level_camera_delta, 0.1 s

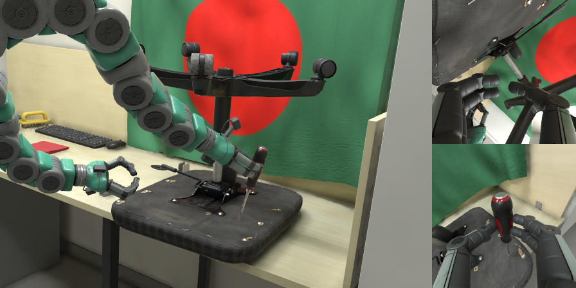R 112 329 1112, 77 46 45, 38 23 -89, 21, tips 0 -19 145, 12 21 147, -12 18 145. L -193 435 1261, 89 13 44, -27 -63 73, 12, tips 0 15 129, 12 -14 130, -12 -14 130. Camera 591, 2 25 97, 100 -7 0

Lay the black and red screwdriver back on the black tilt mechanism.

R506504508505501514485t500519492i500482493m500487495 L500500500500500500501t500500500i500500500m500500500
